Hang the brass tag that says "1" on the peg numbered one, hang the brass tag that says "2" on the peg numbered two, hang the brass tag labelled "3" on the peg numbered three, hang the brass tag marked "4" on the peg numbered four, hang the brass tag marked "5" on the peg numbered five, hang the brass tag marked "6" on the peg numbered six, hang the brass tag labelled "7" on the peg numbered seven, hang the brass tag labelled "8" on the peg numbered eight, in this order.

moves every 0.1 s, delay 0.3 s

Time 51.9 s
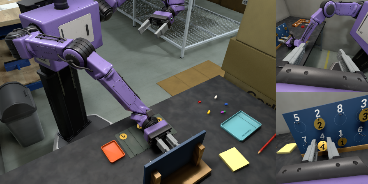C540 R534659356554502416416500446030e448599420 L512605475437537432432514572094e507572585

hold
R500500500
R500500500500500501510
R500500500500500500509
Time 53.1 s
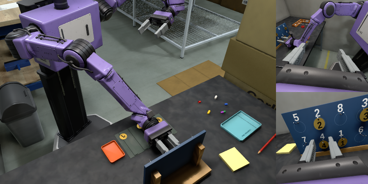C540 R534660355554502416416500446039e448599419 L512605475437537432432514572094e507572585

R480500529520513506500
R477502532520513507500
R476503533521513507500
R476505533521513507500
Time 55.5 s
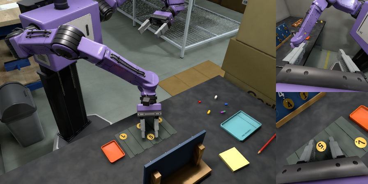C540 R513673384503573432400500495042e443585415 L512605475437537432432514572094e507573585

hold
R500500500500500500497
hold
R500500500500500500497
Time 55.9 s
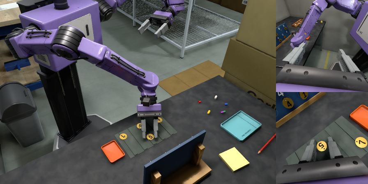C540 R513673384503573432400500495036e443585415 L512605475437537432432514572094e507573585

hold
R499500500500500500497
hold
hold
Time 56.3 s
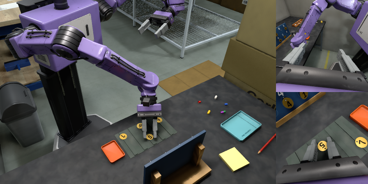C540 R513673384503573432400500495030e443585415 L512605475437537432432514572094e507573585

R500500500500500500496
R500500500500500500509
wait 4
R500497500
R500495500500498500500
R501494500500492500500
R501496500500484500500
R502498500500478500500
R502498501501476500500
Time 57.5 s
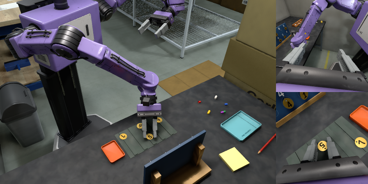C540 R513673384504573432400500495030e443584415 L512605475437537432432514572094e507573585

R502498501501475500500
R501498501501475500500
R501498501500475500500
R501499501500476500500
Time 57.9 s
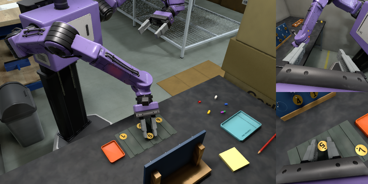C540 R514672384518573434404500473030e438580410 L512605475436537432432514572094e507573585

R502499501500476500500
R501499501500476500500e481495484
R501500501500475500500
R501500501500475500500
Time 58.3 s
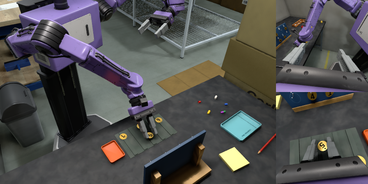C540 R514671385537573443416500446030e432576404 L512605475436537432432514572094e507573585

R501501501501475500500
R500501501501476500500
R501501501501476500500e483501487
R501502502500475500500
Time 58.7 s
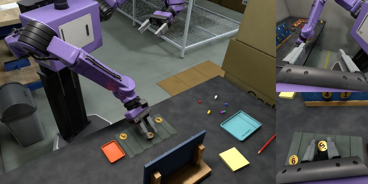C540 R515671385552573456435499424030e425575399 L512605475437537432432514572094e507573585

R501501502500475499500
R500501502500475499500
R500501502501476500500
R500501502500476500500
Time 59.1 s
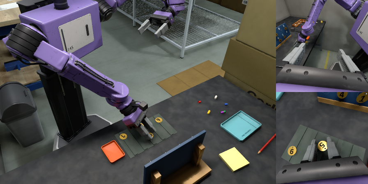C540 R515671385562574473460500408030e419575394 L512605475437537432432514572094e507572585

R500501503500476500500
R500501502500476500500
R499501502500479500500
R499501501501483500510
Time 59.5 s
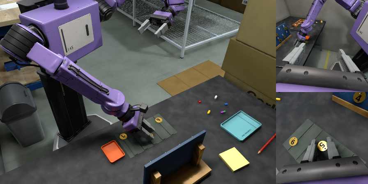C540 R515672386568573492489500401030e417574393 L512605475437537432432514572094e507572585

R499501501501490500508
hold
hold
hold
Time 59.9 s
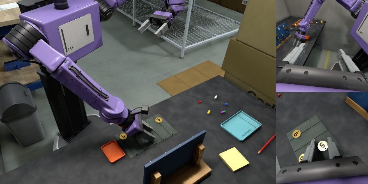C540 R515672387567573510515500401040e419574395 L512605475437537432432514572094e507572585

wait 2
R500499499500505500500
R500499499500510500500
R500498499500516500500
R500497499500521500500
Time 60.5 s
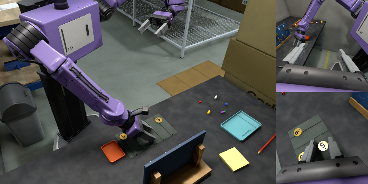C540 R515672387567573513519501402038e420574395 L512605475437537432432514572094e507572585

R500496498499524500500
R500496498499525500500e493503494
R499497498500524500500e498504497
R500497498500524500500
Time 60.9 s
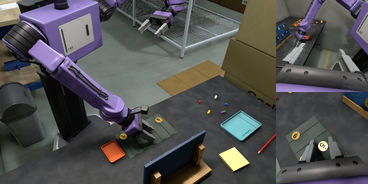C540 R515672386568573502503501400038e418574394 L512605475437537432432514572094e507572585

R500497498500524500500
R500496498500525500500
R499497498500525500500
R498497499500525500500
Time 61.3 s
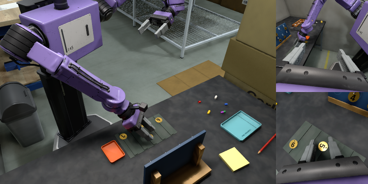C540 R515671386566573482473500404038e416575393 L512605475437537432432514572094e507573585

R498497499500525500500
R499496499500525500500
R499496499499524500500
R499496499499524501500
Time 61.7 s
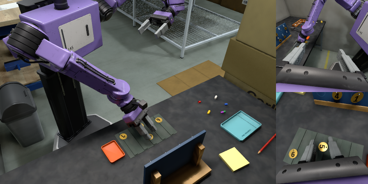C540 R515670385558573464446501416038e421574396 L512605475437537432432514572094e507573585

R498497499500524501500
R498497499500525500500
R498497499500525500500
R498497499500525500500
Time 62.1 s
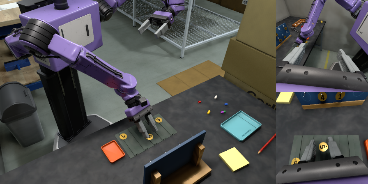C540 R514669384544573448424500435038e427574401 L512605475437537432432514572094e507573585

R498498499500524500500
R498500500500524500500
R498502500499524500500
R498502500499524500500
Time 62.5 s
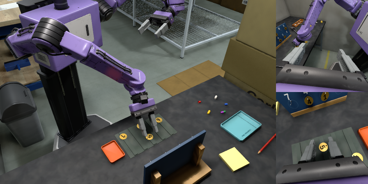C540 R514667384527573438408500460038e434575407 L512605475437537432432514572094e507573585

R498502500500520500500
R499501500500515500500
R499500500500508500500
hold
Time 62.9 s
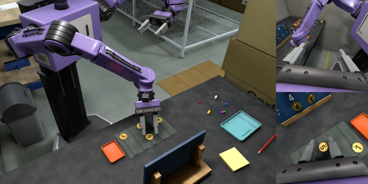C540 R513668384508573432401500488038e440580413 L512605475437537432432514572094e507573585

hold
hold
R501506500500498500500
R501512500500497500500
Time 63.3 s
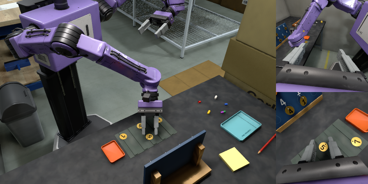C540 R513668384499573432400500502038e443583415 L512605475437537432432514572094e507573585

R501514500500497500500
R500511500500498500497
R500507500500499500496
R500504500
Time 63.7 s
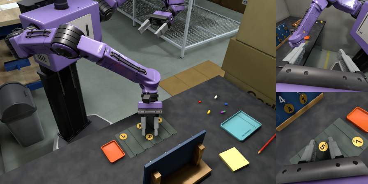C540 R513670384500573432400500500038e443584415 L512605475437537432432514572094e507573585

R500502500500500500497
hold
R500501500500500500497
hold
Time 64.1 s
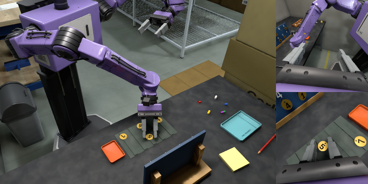C540 R513673384501573432400500499031e443586415 L512605475437537432432514572094e507573585

hold
R502492500493496498500
R505483500487492496500
R512471498481488494496e502479519
R518464494480487494509
R527460490479487494500
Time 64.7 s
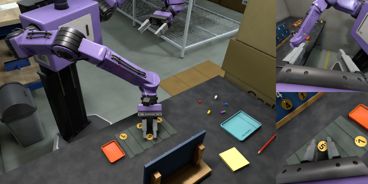C540 R513673384502572431400501498030e443586415 L512605475437537432432514572094e507573585

R533459487480488494500
R538461484480488494500
R539462482479487494500
R540466481479487494500
